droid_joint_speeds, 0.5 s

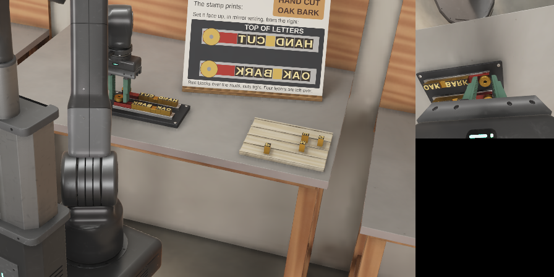R joints -35 32 88 0 60 -154, 485 219 897, 0 0 -100, -16 99 0, 31. Torso joints 368. Camera -920 -749 1800, 77 38 -52, 48 -88 7

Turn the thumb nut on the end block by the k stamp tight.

[0.00, 0.00, -0.01, 0.00, 0.01, -0.23, 0.84, 0.000]
